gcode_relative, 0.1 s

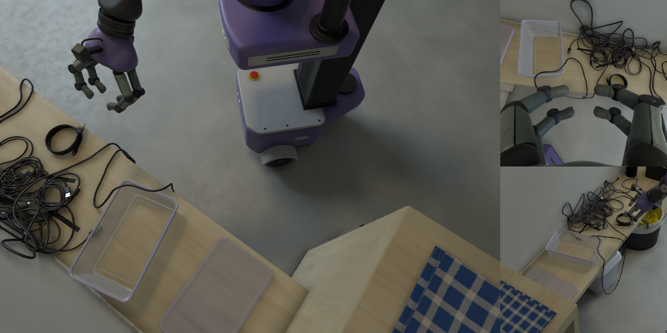R 448 262 240, 47 39 -79, 78 -61 16, 33, tips 18 -27 131, 18 22 131, -18 22 131, -18 -22 131. Camera 215 653 787, -7 -34 -94, -99 17 1

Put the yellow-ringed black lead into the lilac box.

G91 G1 X21.1 Y-3.1 Z-10.9 A1.2 B0.8 C0.3 S28.1
M100 (thumb) 0.0 1.8 0.0
